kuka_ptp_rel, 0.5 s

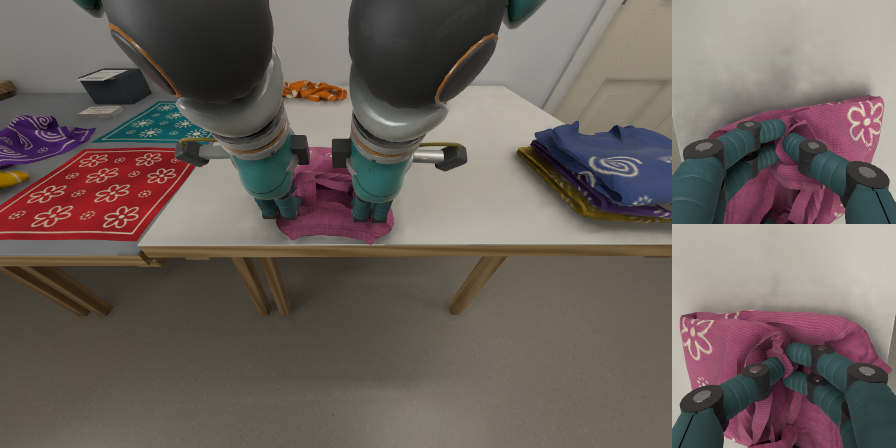R joints 109 26 -124 107 -129 51 126, 463 -41 828, 50 0 -86, -86 -1 -50, 0, tips 0 -7 144, 12 10 146, -12 6 145. L joints 110 29 -127 111 -132 50 128, 465 70 832, 51 0 -86, 86 -1 51, 0, tips 0 7 143, 12 -7 145, -12 -9 146. Torso joints 488. Base. Head 0 45. Camera 189 0 1048, 71 0 -71, 0 -100 0

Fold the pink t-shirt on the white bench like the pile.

R: PTP_REL {A1 0.18, A2 0.20, A3 0.03, A4 0.29, A5 0.08, A6 0.04, A7 -0.03}
L: PTP_REL {A1 1.00, A2 -0.28, A3 -0.70, A4 0.32, A5 0.30, A6 -0.63, A7 0.65}
